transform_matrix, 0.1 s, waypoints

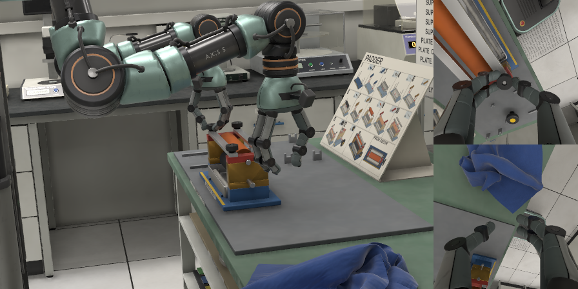R 421 -340 1016, 0 0 -100, -93 -36 0, 36, tips 0 -27 145, 12 26 147, -12 26 147. L 405 229 972, 0 0 -100, -82 58 0, 17, tips 0 17 145, 12 -16 146, -12 -17 147. Base. Camera 84 -1488 1332, 19 96 -23, 98 -20 -5
right matrix: 0.364 -0.931 -0.001 0.421 -0.931 -0.364 -0.005 -0.340 0.004 0.002 -1.000 1.016; gripper: 0.036; thumb: 0.000 -0.027 0.145; index: 0.012 0.026 0.147; middle: -0.012 0.026 0.147
left matrix: -0.576 -0.817 0.001 0.405 -0.817 0.576 0.003 0.229 -0.003 0.000 -1.000 0.972; gripper: 0.017; thumb: 0.000 0.017 0.145; index: 0.012 -0.016 0.146; middle: -0.012 -0.017 0.147
base: 0.000 0.000 0.000

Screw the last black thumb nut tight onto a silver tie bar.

right matrix: 0.364 -0.931 0.000 0.421 -0.931 -0.364 -0.004 -0.339 0.004 0.002 -1.000 1.016; gripper: 0.037; thumb: 0.000 -0.026 0.145; index: 0.012 0.027 0.146; middle: -0.012 0.027 0.146
left matrix: -0.900 -0.436 0.001 0.405 -0.436 0.900 0.002 0.230 -0.002 0.001 -1.000 0.974; gripper: 0.003; thumb: 0.000 -0.007 0.134; index: 0.012 0.000 0.139; middle: -0.012 0.004 0.138
